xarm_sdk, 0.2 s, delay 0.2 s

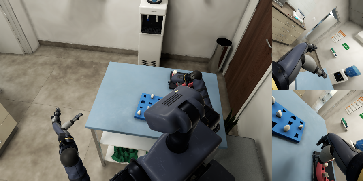R 452 -502 966, 17 -11 -98, 93 34 13, 24, tips 15 20 124, 15 74 125, 6 43 74, -10 40 66, -21 39 59. L 510 217 1228, 58 -81 -5, -81 -58 5, 96, tips 15 12 123, 21 -106 124, 4 -106 125, -13 -107 122, -28 -104 102. Base. Camera -101 321 1997, 50 -43 -75, -64 -77 1
right.set_servo_cartesian([452.0, -502.1, 965.9, 172.7, 9.1, 108.9])
right.set_gripper_position(214)
right.move_thumb(14.8, 19.6, 124.2)
right.move_index(15.4, 74.3, 125.5)
right.move_middle(6.4, 43.3, 73.8)
right.move_ring(-9.9, 40.0, 66.0)
right.move_little(-21.0, 39.4, 59.1)
left.set_servo_cartesian([510.3, 217.1, 1228.4, 135.8, -86.0, -10.3])
left.set_gripper_position(850)
left.move_thumb(15.1, 12.0, 123.1)
left.move_index(21.1, -105.6, 124.2)
left.move_middle(4.0, -106.2, 125.3)
left.move_ring(-12.6, -106.9, 121.5)
left.move_little(-28.1, -104.4, 102.2)
base.move(0.0, 0.0, 0.0)

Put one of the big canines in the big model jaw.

right.set_servo_cartesian([459.8, -405.2, 958.3, 172.2, 10.2, 113.7])
right.set_gripper_position(215)
right.move_thumb(14.9, 18.9, 124.2)
right.move_middle(6.3, 43.5, 73.6)
right.move_ring(-10.0, 39.9, 66.0)
right.move_little(-20.7, 39.4, 59.2)
base.move(0.1, 0.0, 0.0)
